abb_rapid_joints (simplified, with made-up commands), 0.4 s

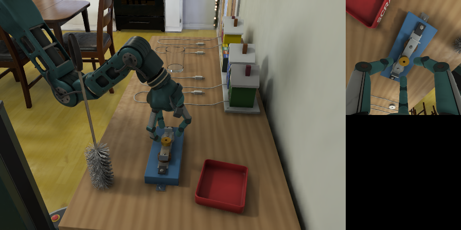R joints 34 24 106 8 -91 170, 472 -246 95, 0 0 -100, -93 36 0, 53, tips 0 -35 152, 30 17 152, -30 17 152. Torso joints 845. Base. Camera 359 -867 584, 17 81 -57, 98 -22 -1
MoveAbsJ [34.1,23.8,106.1,8.5,-90.7,169.9], v10, fine, tool0;
g_MoveTo 53.3;
Set_thumb [0.0,-34.9,152.1];
Set_index [30.3,17.5,152.3];
Set_middle [-30.3,17.5,152.3];
Set_torso [845.0];
Set_base [0.0,0.0,0.0];

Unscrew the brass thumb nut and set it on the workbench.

MoveAbsJ [34.2,23.1,104.9,8.4,-88.7,169.8], v30, fine, tool0;
g_MoveTo 53.2;
Set_index [29.9,17.9,152.4];
Set_middle [-29.9,17.8,152.4];
